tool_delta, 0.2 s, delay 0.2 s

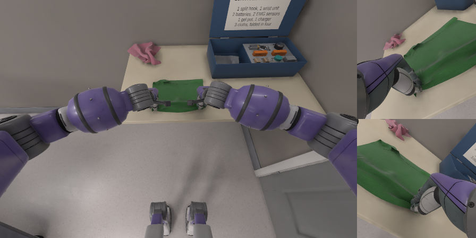R 99 511 370, -1 100 1, -4 -1 100, 0, tips 15 36 125, 21 49 125, 4 51 125, -13 47 122. L -105 511 361, 0 100 0, 4 0 -100, 0, tips 14 -37 125, 20 -50 125, 4 -50 125, -12 -47 122. Base. Head 0 60. Camera 1287, 0 87 50, 100 0 0

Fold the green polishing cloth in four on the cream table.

R498499504500500500500t502522492i499491496m500494497r500500500 L499500504500500500500t502479492i499512495m500506497r500500500 B500500500
